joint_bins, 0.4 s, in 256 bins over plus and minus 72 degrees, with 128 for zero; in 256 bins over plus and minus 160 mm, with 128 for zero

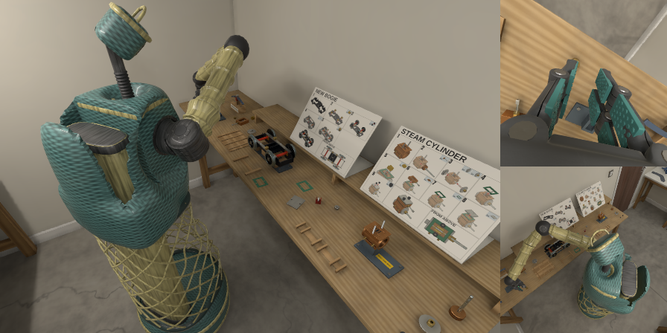R joints 116 -1 51 86 -57 -56 90, 745 193 114, 4 2 -100, 36 93 3, 27. Torso joints 724. Base. Camera -593 -818 883, 71 37 -60, 44 -90 -4

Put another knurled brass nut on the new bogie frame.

119 127 128 123 123 125 106 62 128 128 128 128
